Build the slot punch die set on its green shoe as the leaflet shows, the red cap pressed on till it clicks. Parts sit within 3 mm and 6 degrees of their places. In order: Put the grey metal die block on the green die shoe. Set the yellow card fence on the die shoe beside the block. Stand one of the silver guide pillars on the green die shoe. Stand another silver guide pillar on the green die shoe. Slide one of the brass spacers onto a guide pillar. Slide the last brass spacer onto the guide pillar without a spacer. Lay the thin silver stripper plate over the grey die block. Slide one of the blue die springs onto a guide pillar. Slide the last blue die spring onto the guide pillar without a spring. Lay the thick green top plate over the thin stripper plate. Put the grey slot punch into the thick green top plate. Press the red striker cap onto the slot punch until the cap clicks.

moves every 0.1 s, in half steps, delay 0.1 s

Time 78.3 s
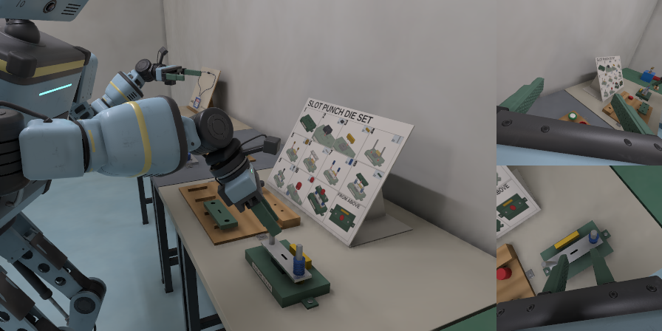C521 R506589400553585503507499400036e417535350 L442541611591507459459504409110e337581601

R476512609500474500500e528498531
R476510609500474502500e530502537
R476510609500474502500e532506542
R476510609500472500500e530506543
R473512607500472500500e532506548
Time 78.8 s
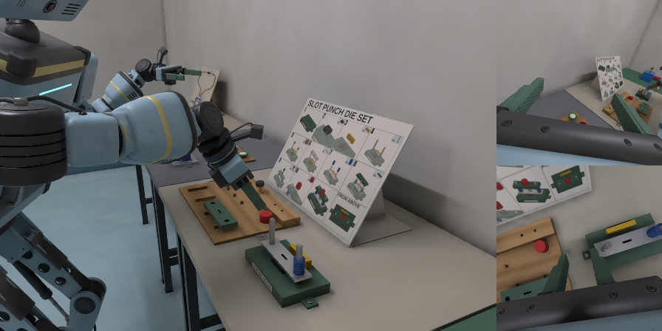C521 R500592430551585515531498405036e424536359 L442541611591507459459504409110e337581601

R473510607500472500500
R476510609500474500500
R476510609500474500500
R473510607500472502500e527506563
R473508607500472502500e525502567
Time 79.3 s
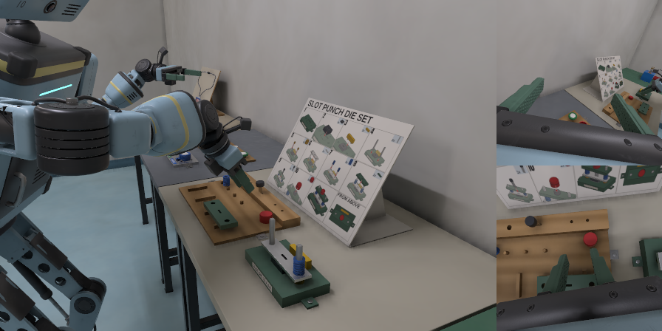C521 R493595459545585527554498416036e433538374 L442541611591507459459504409110e337581601

R473510607500474500500e524506573
R474512609502474500500e520510575
R473510607500474500500
R473510607500474500500
R471510608500472500500
